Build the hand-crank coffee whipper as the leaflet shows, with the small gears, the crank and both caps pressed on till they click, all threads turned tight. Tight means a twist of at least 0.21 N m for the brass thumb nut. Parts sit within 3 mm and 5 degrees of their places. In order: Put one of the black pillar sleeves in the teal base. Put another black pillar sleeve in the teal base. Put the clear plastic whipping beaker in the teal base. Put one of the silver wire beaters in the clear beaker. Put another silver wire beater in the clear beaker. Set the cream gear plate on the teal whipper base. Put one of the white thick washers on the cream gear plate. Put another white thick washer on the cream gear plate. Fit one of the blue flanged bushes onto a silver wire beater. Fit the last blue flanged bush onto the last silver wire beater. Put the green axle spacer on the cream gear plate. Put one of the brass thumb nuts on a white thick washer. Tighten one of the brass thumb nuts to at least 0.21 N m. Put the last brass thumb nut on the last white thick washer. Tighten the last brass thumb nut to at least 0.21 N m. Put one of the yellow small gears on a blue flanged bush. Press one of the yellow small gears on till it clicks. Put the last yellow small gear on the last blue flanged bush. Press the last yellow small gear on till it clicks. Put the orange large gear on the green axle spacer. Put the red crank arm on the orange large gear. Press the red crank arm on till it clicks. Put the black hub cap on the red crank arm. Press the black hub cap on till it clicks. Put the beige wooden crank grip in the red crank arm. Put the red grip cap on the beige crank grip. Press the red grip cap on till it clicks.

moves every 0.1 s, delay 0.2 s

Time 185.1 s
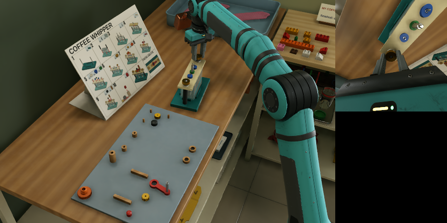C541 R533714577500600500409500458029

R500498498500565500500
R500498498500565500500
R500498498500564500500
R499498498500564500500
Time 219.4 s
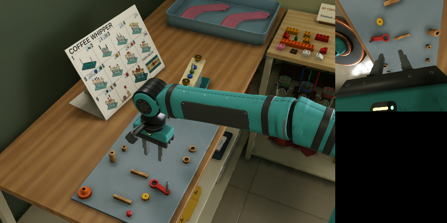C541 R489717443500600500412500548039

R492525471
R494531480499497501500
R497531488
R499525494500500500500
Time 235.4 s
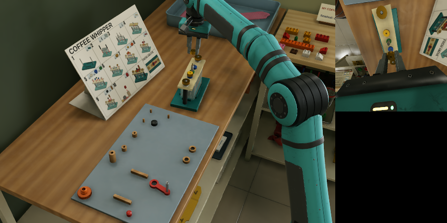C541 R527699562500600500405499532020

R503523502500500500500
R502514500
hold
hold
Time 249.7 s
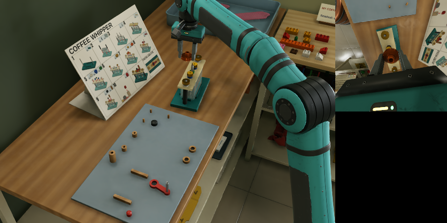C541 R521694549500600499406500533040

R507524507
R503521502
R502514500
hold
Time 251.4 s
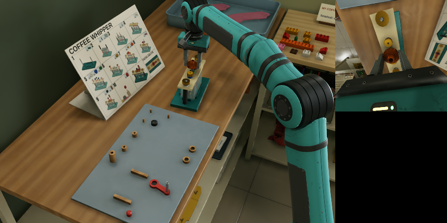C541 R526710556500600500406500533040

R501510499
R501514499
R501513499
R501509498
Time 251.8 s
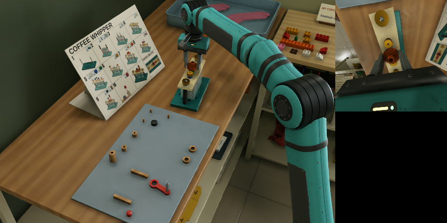C541 R526712556500600500406500533040

hold
hold
R501499499
hold
R501499499500500500511
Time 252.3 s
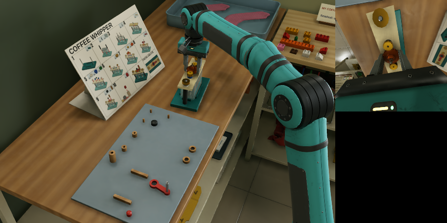C541 R526715556500600500406500533040

hold
hold
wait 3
R501484498
R500470495
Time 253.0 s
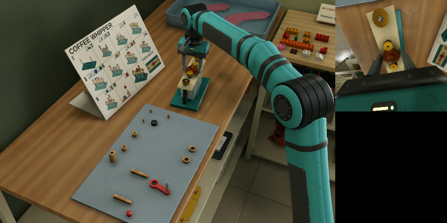C541 R526716556500600500406500533051

R497460485501498500500
R493464473501496500500
R488475457500491500500
R485488446500487500500
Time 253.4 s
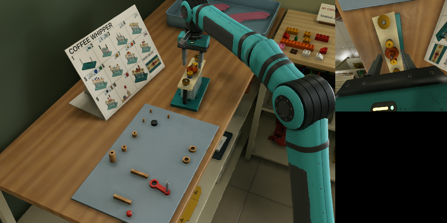C541 R525707553500600500405500532051

R483498438500485500500
R483502436500485501500
R483503435500485501500
R483503436499485501500
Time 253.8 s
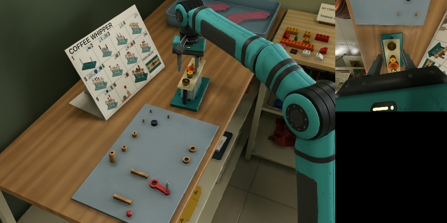C541 R519703535500600501402500517051

R482503436500486500500
R483503436500486500500
R483503435500486500500
R483503435499486500500
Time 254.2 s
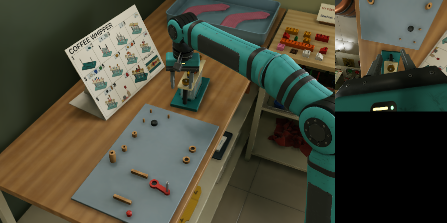C541 R513704513500600501400500499051

R482503435499486500500
R482503436499486501500
R483502436500485501500
R483502436500485501500
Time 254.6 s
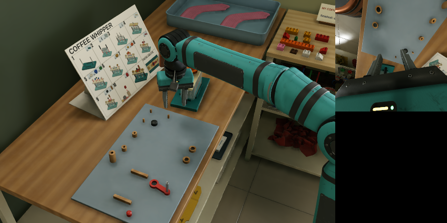C541 R506706490501600500402501482051

R483503435500486500500
R482504435499486500500
R482503435499486500500
R482503437499486501500
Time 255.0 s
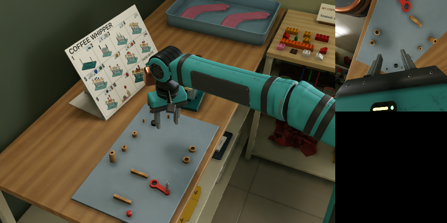C541 R499708468500600501406500465051

R484506442499486501500
R487512451499487501500
R490521463499491500500
R493529474
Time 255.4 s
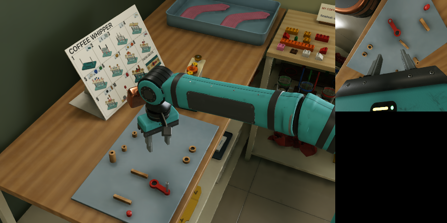C541 R493710447500600500414500449051

R496530485
R499525493
R501515498500500501500
hold
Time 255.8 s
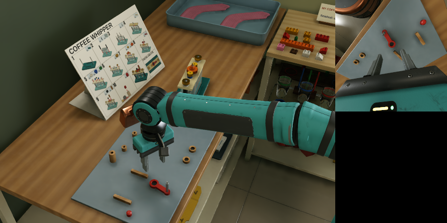C541 R490720438500600500417500444051

hold
hold
R500508499500500500492
R500517499
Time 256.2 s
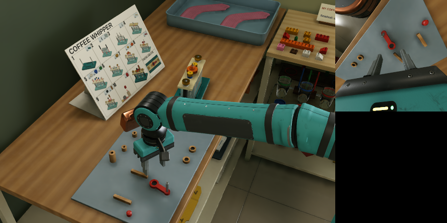C541 R491722438500600500417500444051

R500527499
R501530499
R502533499
R501532499
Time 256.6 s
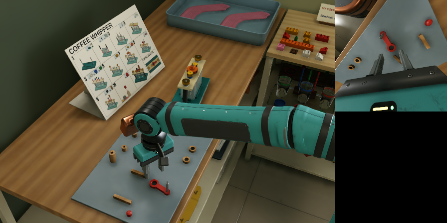C541 R490729438500600500417500444043

R501527500
R500519500
R501510499
hold
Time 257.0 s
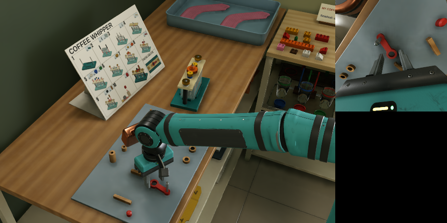C541 R490740438500600500417500444043

R501500499
hold
hold
R501498499500500500460
R501498499500500500460
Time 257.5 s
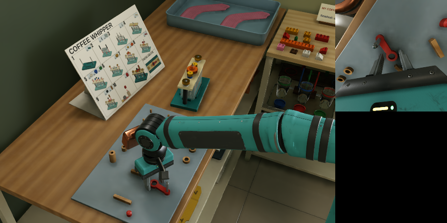C541 R490742438500600500417500444043

R501498499500500500462
hold
R500499500
hold
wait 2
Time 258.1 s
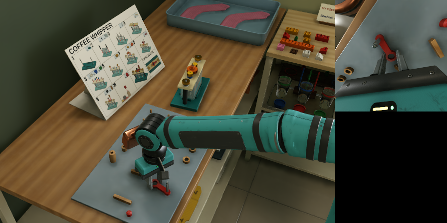C541 R491742438500600500417500444028

R501484500
R502469503
R504458510500499500500
R507458518500497500500
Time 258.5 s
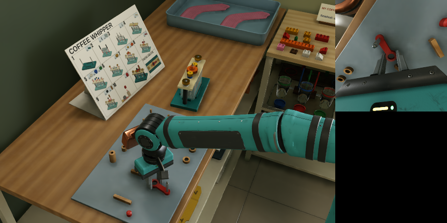C541 R490741438500600500417500444028

R508467523500490500500
R509476527500484500500
R511483533501479500500
R512485541501478500500
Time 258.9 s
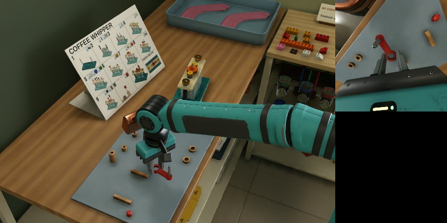C541 R492727443499600499419499441028

R514485547501477500500
R515484549500477500500
R516483549500477500500
R516483549500477500500
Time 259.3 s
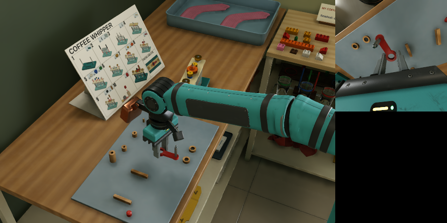C541 R496722457499600500438499422028

R515484549501477499500
R515484549501477499500
R515483548501477500500
R515483548500477500500
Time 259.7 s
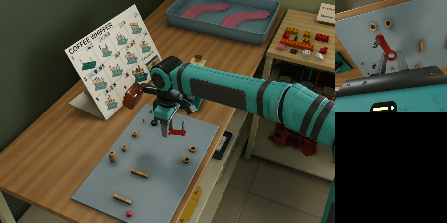C541 R501717474500600499462499407028

R516483548500477500500
R515484549501477500500
R515484549501477500500
R515483549501477500500
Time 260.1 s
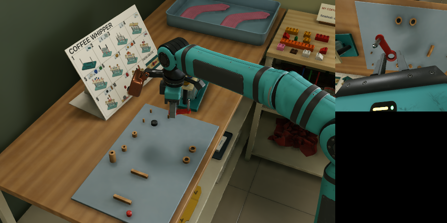C541 R506711491500600499490499401028

R515484549500477500500
R516484548500477499500
R515484548500477499500
R516483548501478500500
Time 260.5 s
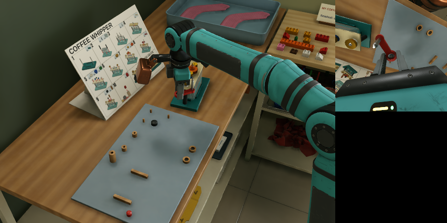C541 R512706509499600500518500402028

R515483549501478500500
R516483549501477500500
R515483549500477500500
R515484548500477500500
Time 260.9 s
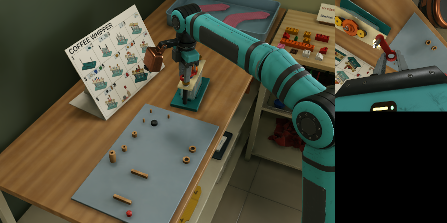C541 R517701526500600500544500410028

R514487544500478500500
R513490538501478499500
R511495531501482499500
R509502525501486500500
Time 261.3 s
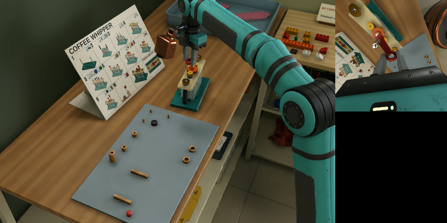C541 R522695544499600499568500427028

R507512520500492500500
R505520515500496500500
R503523508
R502521503
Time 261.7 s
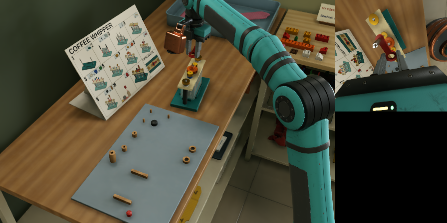C541 R525696554500600500580500441028

R501513500
R501505499
R501500499
hold
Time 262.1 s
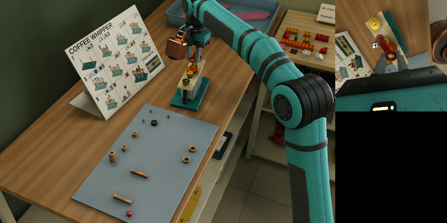C541 R526704556500600500581499442028

hold
R501503499
R501507499
R501511499
R501513499
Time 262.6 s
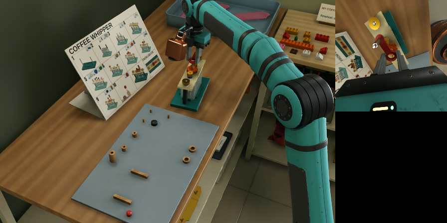C541 R526705556500600500581500441028

R501512499
R501511499
R501507499
hold
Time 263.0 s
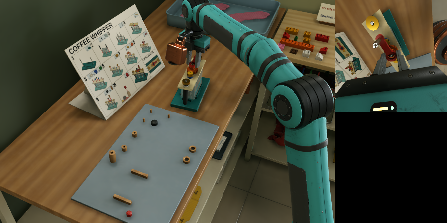C541 R526709556500600500581499441028

hold
hold
R500499499500500500510
R500499499500500500509
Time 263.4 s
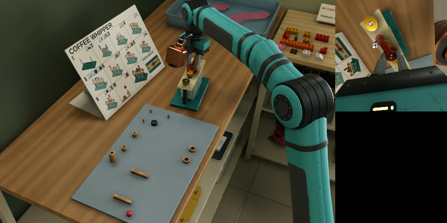C541 R526711556500600500581500441028

hold
hold
R501496498
R501492498
R501490498
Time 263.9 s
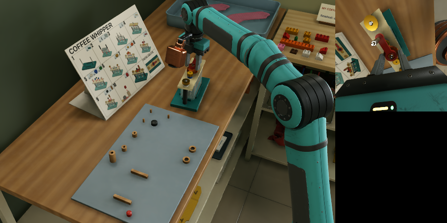C541 R526711556500600500581500441037

R500490499
R500492499
hold
hold
